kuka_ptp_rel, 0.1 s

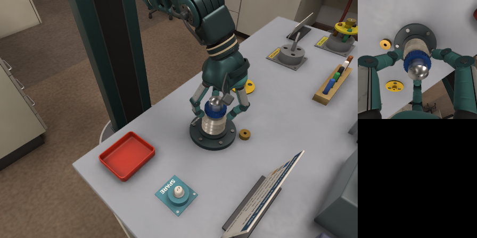R joints 8 23 77 15 -68 154, 558 -40 98, -7 -2 -100, -95 -29 7, 63, tips 0 -40 152, 35 20 152, -35 20 152. Torso joints 835. Base. Camera 831 -360 516, -53 40 -74, 62 79 -2

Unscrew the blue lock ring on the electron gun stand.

PTP_REL {A1 -0.27, A2 -0.03, A3 0.05, A4 -2.03, A5 0.36, A6 3.60}
GRIP(63.1)
